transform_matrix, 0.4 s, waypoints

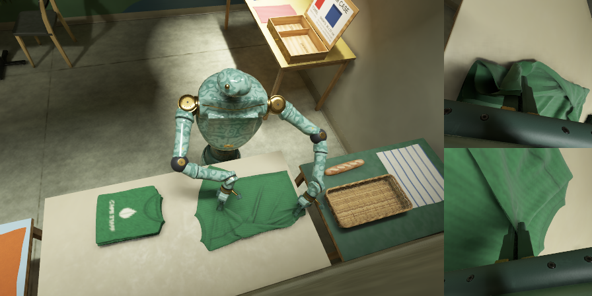R 517 -74 854, 52 -25 -81, 72 -39 58, 3. L 574 381 834, 50 -41 -77, 27 -76 58, 3. Base. Camera 962 -211 2293, -51 11 -86, 8 99 8
right matrix: 0.463 0.715 0.523 0.517 0.886 -0.391 -0.249 -0.074 0.026 0.579 -0.815 0.854; gripper: 0.003
left matrix: 0.823 0.273 0.499 0.574 0.500 -0.764 -0.407 0.381 0.270 0.585 -0.765 0.834; gripper: 0.003
base: 0.000 0.000 0.000

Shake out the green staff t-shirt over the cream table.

right matrix: 0.432 0.729 0.531 0.521 0.902 -0.365 -0.232 -0.070 0.025 0.579 -0.815 0.854
left matrix: 0.809 0.293 0.509 0.563 0.522 -0.756 -0.394 0.388 0.269 0.585 -0.765 0.834
base: -0.002 0.013 -0.035
